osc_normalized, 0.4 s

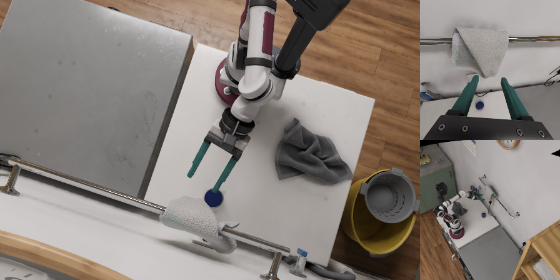R 344 -7 426, 80 -18 -57, -22 -97 0, 52. Camera 377 12 1441, -12 -3 -99, -31 95 0

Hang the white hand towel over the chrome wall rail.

[-0.252, -0.004, -0.002, -0.004, -0.001, 0.002, -0.99]
